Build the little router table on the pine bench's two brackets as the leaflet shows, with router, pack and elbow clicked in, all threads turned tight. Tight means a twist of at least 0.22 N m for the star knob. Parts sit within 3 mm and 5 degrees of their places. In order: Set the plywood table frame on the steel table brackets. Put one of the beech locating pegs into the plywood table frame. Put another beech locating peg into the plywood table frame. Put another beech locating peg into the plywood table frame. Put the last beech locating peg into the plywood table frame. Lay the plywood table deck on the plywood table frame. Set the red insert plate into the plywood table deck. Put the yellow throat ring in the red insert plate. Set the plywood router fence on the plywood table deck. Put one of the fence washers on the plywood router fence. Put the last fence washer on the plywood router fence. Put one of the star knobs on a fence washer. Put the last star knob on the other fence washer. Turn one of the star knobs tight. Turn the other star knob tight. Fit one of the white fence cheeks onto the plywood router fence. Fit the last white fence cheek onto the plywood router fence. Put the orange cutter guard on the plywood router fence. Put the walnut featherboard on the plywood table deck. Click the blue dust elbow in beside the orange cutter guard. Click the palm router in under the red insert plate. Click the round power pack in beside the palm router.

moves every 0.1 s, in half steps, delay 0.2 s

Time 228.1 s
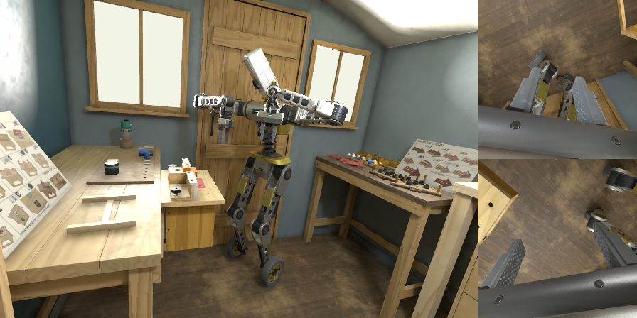C514 R488557558498600500523501597088e443508615 L544542519499600500402499521042e612505511

B508501569
R503500499 B509501574
B510500577
B510500579
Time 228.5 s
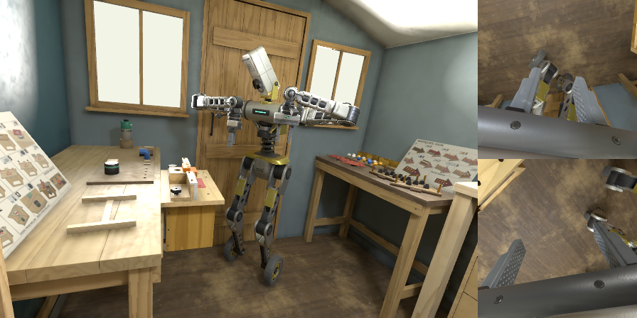C514 R500557545498600500505500600088e445508590 L562542517499600499400499503042e632505523

B510501580
L502500501 B510501579
B509501577
B509501574
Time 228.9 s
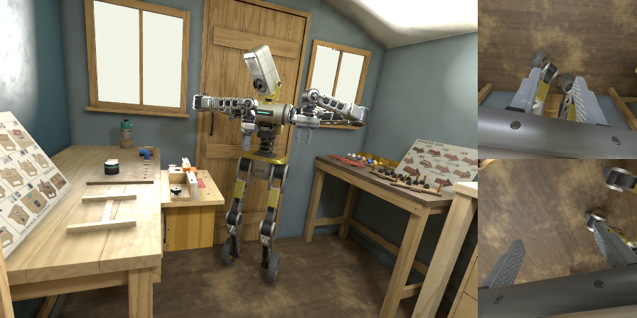C514 R519557531498600499481500598088e455508562 L586542519499600499402499479042e652505541

B508500569
B508500563
B507500555
L498500499 B506501547
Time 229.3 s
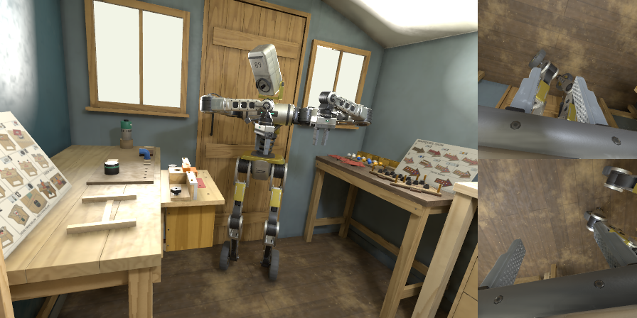C514 R537558523498600499460500592088e468508540 L605542525499600499409499459042e666505561

R498500499 L498500499 B504500537
B503500528
B502500517
R497500501 L498500499 B501500507
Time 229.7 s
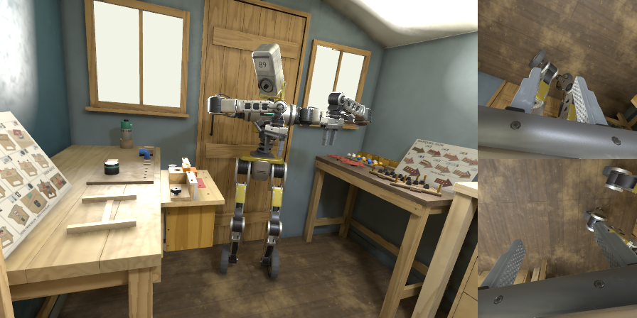C514 R548557520499600499450500586088e477508529 L615542531500600499414499449042e671505573

hold
hold
R500500500
hold
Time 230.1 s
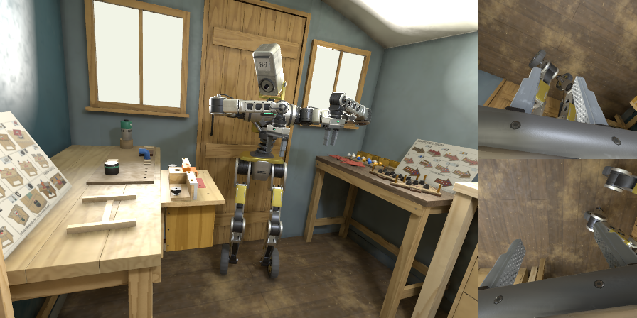C514 R549557520499600499449501586088e478508528 L616542531500600499415499448042e672505574

hold
hold
R469506498502496501500
R436514495502492501500
R411518499502490501500
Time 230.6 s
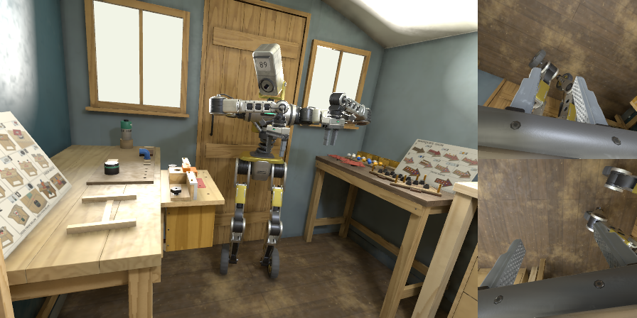C514 R547558520499600499448500585088e476509529 L616542531500600499415499448042e672505574

R401516506504488501500
R394514512504486501500
R392512518502484501500
R393508522502482501500e406502563
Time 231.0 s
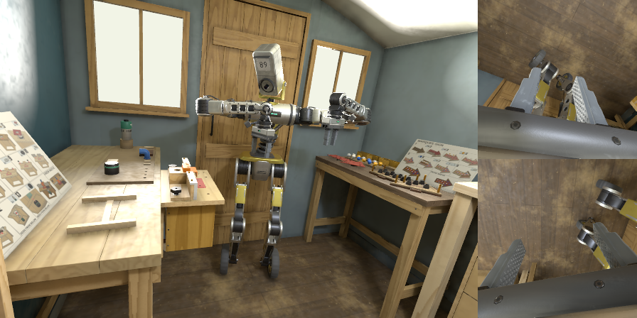C514 R526561521498600501440498580088e457512536 L616542531500600499415499448042e672505574

R394508525504482501500e408502572
R395506528503482499500e417502582
R397506530503482499500
R396504532503482499500
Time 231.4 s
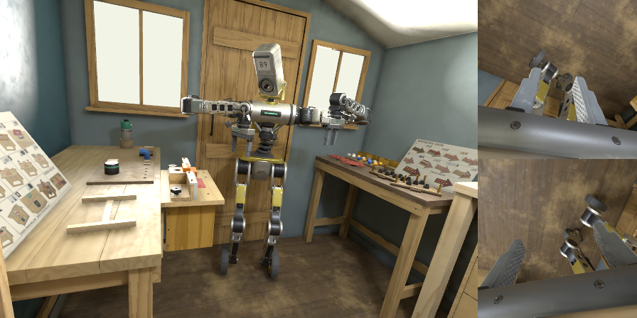C514 R503563527499600502430498571088e437513552 L616542531500600499415499448042e672505574

R395504534503480499500
R397504535503480499500
R398504537503480499500
R398504537500480500500
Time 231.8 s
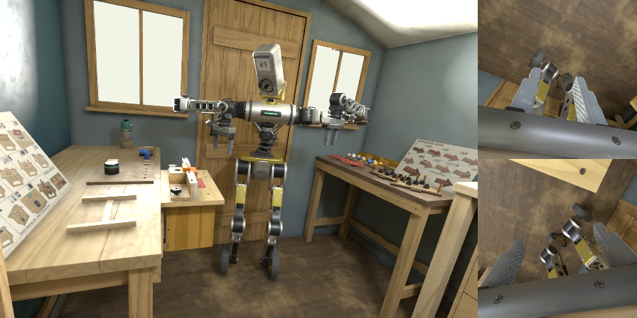C514 R481564534500600503421498561088e423514575 L616542531500600499415499448042e672505574

R397504536500480500500
R398504539503480499500
R400502540503478499500
R400502540501478498500e503498596
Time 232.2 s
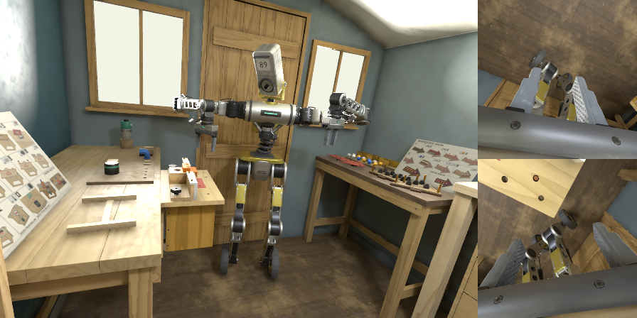C514 R458565542501600504412499548088e418513600 L616542531500600499415499448042e672505574

R399502542501478498500e510502588
R399504542501478498500e514502577
R399504542501478498500e516498565
R399504542499476497500e517498556
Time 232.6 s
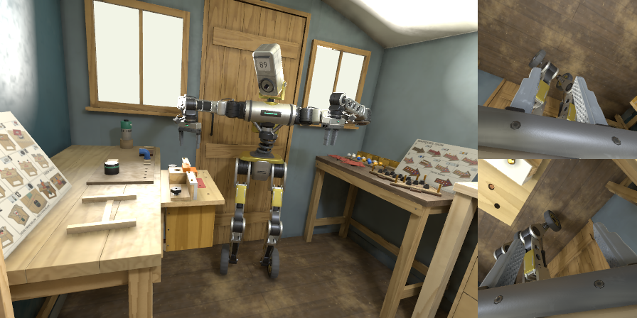C514 R434566552503600505405501532088e420512619 L616542531500600499415499448042e672505574

R400504544498476499500e516500546
R400504544500476500500
R400506544500476500500
R402506545498474499500
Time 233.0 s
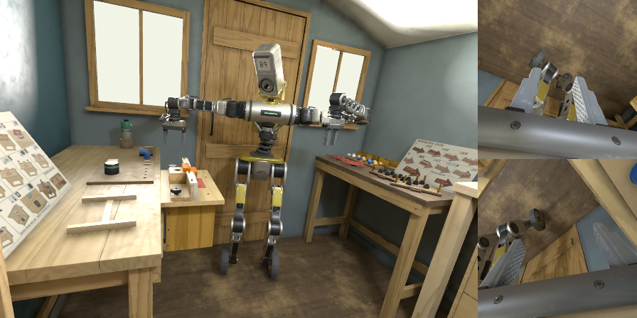C514 R415566561504600505401503517088e423512630 L616542531500600499415499448042e672505574

R402508547498472499500
R402510547498472499500e501508504
R402514545497472501500
R407518544497470503500
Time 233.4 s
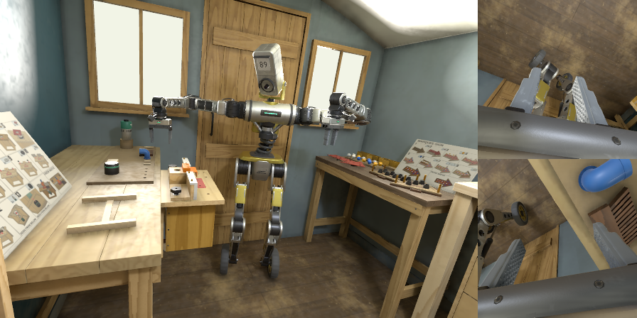C514 R394568571504600504400505497088e425512633 L616542531500600499415499448042e672505574

R416522541497468503500
R437530529496470505500
R461534516494474506500
R481522506496484505500
